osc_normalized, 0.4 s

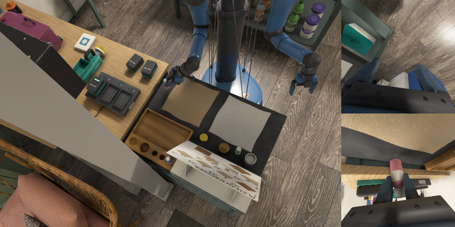R 272 -425 939, 3 -74 -67, 100 3 0, 29. L 403 321 916, 26 0 -97, 0 100 0, 94. Base. Camera 1051 -235 2278, -39 -12 -91, 3 99 -14

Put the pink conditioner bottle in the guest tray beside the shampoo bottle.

[0.546, -0.063, 0.083, -0.005, -0.004, 0.317, 0.51, 0.000, 0.000, 0.000, 0.000, 0.000, 0.000, -1.00, 0.000, 0.000, 0.000]
